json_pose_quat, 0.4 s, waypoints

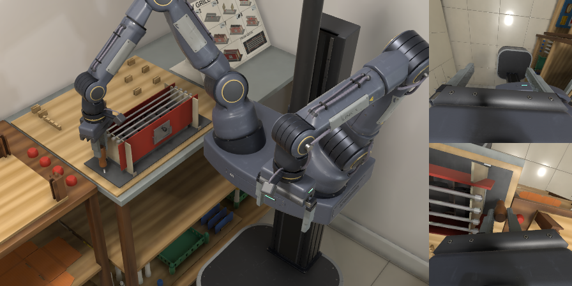R 394 -406 110, 0 1 -100, 95 31 0, 26. L 386 222 276, 0 0 -100, 0 -100 0, 110. Base. Camera 1134 625 1178, -59 -48 -64, -64 77 2
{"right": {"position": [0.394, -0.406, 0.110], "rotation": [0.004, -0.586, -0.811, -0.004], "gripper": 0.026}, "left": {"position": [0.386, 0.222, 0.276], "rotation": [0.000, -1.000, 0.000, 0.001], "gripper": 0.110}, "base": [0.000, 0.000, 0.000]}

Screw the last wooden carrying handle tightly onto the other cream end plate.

{"right": {"position": [0.394, -0.405, 0.101], "rotation": [0.003, -0.586, -0.810, -0.004], "gripper": 0.000}, "left": {"rotation": [0.000, -1.000, 0.000, 0.000]}, "base": [0.000, 0.000, -0.001]}
